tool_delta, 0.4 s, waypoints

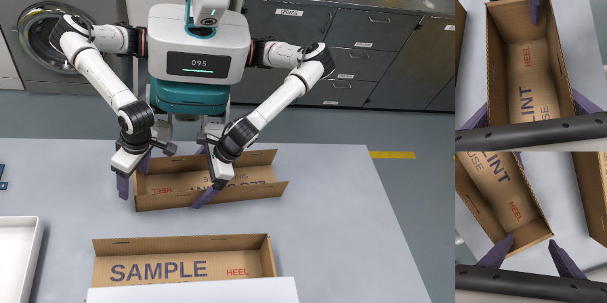R -117 837 500, -7 100 -2, -41 -4 -91, 85. L 46 899 541, -40 91 -9, -21 0 98, 120. Base. Camera 1775, 13 79 60, 99 -16 0

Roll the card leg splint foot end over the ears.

R493505550498497499499 L494498500500500501495 B500500500
